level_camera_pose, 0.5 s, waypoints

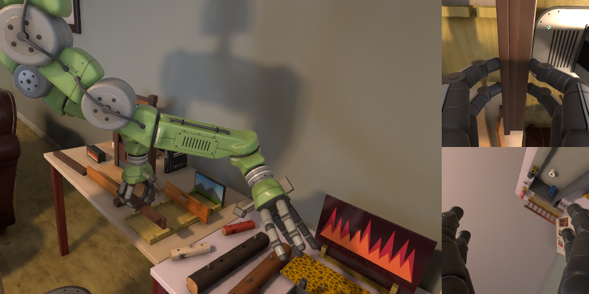R 194 361 453, 46 52 -72, 50 52 69, 126, tips 18 -74 147, 18 74 147, -18 74 147, -18 -74 147. L -214 524 806, 2 100 2, -68 3 -73, 30, tips 19 21 147, 18 -24 146, -18 -24 146, -18 22 146. Base. Camera 627, 4 35 94, 99 -11 0
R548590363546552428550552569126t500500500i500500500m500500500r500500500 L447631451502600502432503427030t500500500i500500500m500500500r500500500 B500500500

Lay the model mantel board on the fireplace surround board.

L446591473504600503442504419015t500479491i500531486m500529487r500472488
